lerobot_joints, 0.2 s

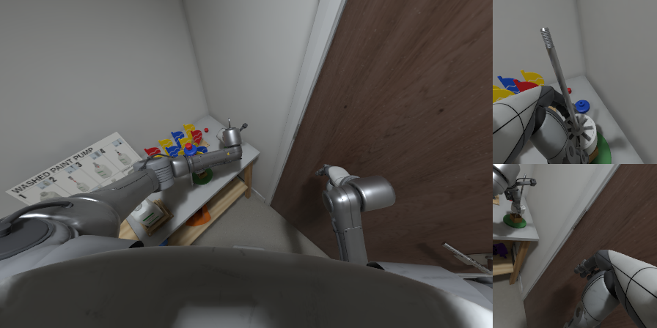R joints -11 14 -15 143 0 -94 18, 409 -265 1020, 0 0 -100, 100 0 0, 104, tips 9 -10 133, 25 112 135, 7 113 135, -11 113 131. L joints 42 21 -66 66 5 -70 131, 742 143 870, 31 -21 -93, -56 -83 0, 59, tips 12 -13 134, 26 -88 136, 7 -88 135, -11 -47 60. Torso joints 914. Base. Head 5 57. Camera 124 5 1599, 53 4 -84, 8 -100 0
{"right_j1.pos": -10.7, "right_j2.pos": 13.6, "right_j3.pos": -15.4, "right_j4.pos": 143.4, "right_j5.pos": -0.4, "right_j6.pos": -94.0, "right_j7.pos": 17.9, "right_grip.pos": 100, "right_thumb_x.pos": 8.8, "right_thumb_y.pos": -10.0, "right_thumb_z.pos": 133.1, "right_index_x.pos": 24.9, "right_index_y.pos": 112.2, "right_index_z.pos": 134.9, "right_middle_x.pos": 6.5, "right_middle_y.pos": 112.7, "right_middle_z.pos": 135.3, "right_ring_x.pos": -11.4, "right_ring_y.pos": 113.1, "right_ring_z.pos": 131.3, "left_j1.pos": 41.9, "left_j2.pos": 20.8, "left_j3.pos": -66.5, "left_j4.pos": 65.8, "left_j5.pos": 4.8, "left_j6.pos": -69.7, "left_j7.pos": 131.5, "left_grip.pos": 57, "left_thumb_x.pos": 12.4, "left_thumb_y.pos": -13.1, "left_thumb_z.pos": 133.9, "left_index_x.pos": 26.2, "left_index_y.pos": -88.5, "left_index_z.pos": 135.7, "left_middle_x.pos": 7.2, "left_middle_y.pos": -87.9, "left_middle_z.pos": 135.4, "left_ring_x.pos": -11.0, "left_ring_y.pos": -46.8, "left_ring_z.pos": 60.3, "t1.pos": 914.4, "forward.pos": 0.0, "left.pos": 0.0, "turn_left.pos": 0.0, "pan.pos": 4.5, "tilt.pos": 57.4}

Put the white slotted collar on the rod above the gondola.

{"right_j1.pos": -10.7, "right_j2.pos": 13.6, "right_j3.pos": -15.4, "right_j4.pos": 143.4, "right_j5.pos": -0.4, "right_j6.pos": -94.0, "right_j7.pos": 17.9, "right_grip.pos": 100, "right_thumb_x.pos": 8.8, "right_thumb_y.pos": -9.9, "right_thumb_z.pos": 133.1, "right_index_x.pos": 24.9, "right_index_y.pos": 112.2, "right_index_z.pos": 134.9, "right_middle_x.pos": 6.5, "right_middle_y.pos": 112.7, "right_middle_z.pos": 135.4, "right_ring_x.pos": -11.4, "right_ring_y.pos": 113.0, "right_ring_z.pos": 131.4, "left_j1.pos": 41.8, "left_j2.pos": 21.1, "left_j3.pos": -66.3, "left_j4.pos": 66.5, "left_j5.pos": 4.7, "left_j6.pos": -70.2, "left_j7.pos": 131.4, "left_grip.pos": 58, "left_thumb_x.pos": 12.5, "left_thumb_y.pos": -12.4, "left_thumb_z.pos": 133.8, "left_index_x.pos": 26.0, "left_index_y.pos": -89.3, "left_index_z.pos": 135.6, "left_middle_x.pos": 7.2, "left_middle_y.pos": -88.8, "left_middle_z.pos": 135.4, "left_ring_x.pos": -11.0, "left_ring_y.pos": -46.8, "left_ring_z.pos": 60.3, "t1.pos": 914.4, "forward.pos": 0.0, "left.pos": 0.0, "turn_left.pos": 0.0, "pan.pos": 4.5, "tilt.pos": 57.4}
